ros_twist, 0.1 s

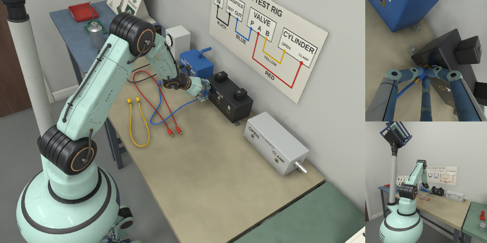R 591 267 57, 75 10 -66, 42 -84 34, 11, tips 0 -15 144, 8 5 143, -14 8 145. Base. Camera 45 -589 924, 31 61 -73, 90 -43 2

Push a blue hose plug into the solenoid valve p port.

twist: {linear: {x: -0.052, y: -0.012, z: -0.020}, angular: {x: -0.02, y: -0.56, z: -0.04}}
gripper: {position: 0.015}
thumb: {thumb_x: 0.000, thumb_y: 0.000, thumb_z: 0.000}
index: {index_x: 0.000, index_y: 0.000, index_z: 0.000}
middle: {middle_x: 0.000, middle_y: 0.000, middle_z: 0.000}
cmd_vel: {linear: {x: 0.000, y: 0.000}, angular: {z: 0.00}}
